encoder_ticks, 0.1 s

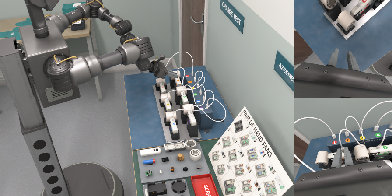R joints 92 -4 -119 81 -72 -51 14, 686 -64 150, 83 -19 -52, -22 -97 -1, 10. L joints 94 32 -114 100 -45 -11 -98, 590 167 101, 30 -28 -91, -92 -33 -21, 28. Torso joints 746. Base. Camera -13 -1439 1105, 29 76 -58, 91 -40 -8
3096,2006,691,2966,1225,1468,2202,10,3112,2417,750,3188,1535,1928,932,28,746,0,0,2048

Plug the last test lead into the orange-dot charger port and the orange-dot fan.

3066,1945,687,2848,1229,1479,2184,0,3111,2416,750,3187,1535,1928,933,28,746,0,0,2048
